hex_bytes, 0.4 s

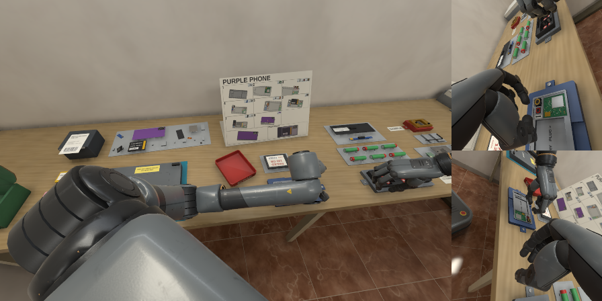R 531 505 278, 1 100 0, -93 1 38, 21, tips 17 28 124, 25 66 125, 6 66 125, -14 66 121. L 302 554 340, 0 99 14, -83 8 -56, 8, tips 17 -29 107, 25 -63 109, 6 -44 75, -13 -40 66. Base. Head 36 49. Camera 605, 0 76 66, 100 0 0

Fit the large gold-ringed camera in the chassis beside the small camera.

800800800800800800C718008008008008008008008008008008008007DA9367F472F94D756EA3800800800800800800800800800800800800800800800800800
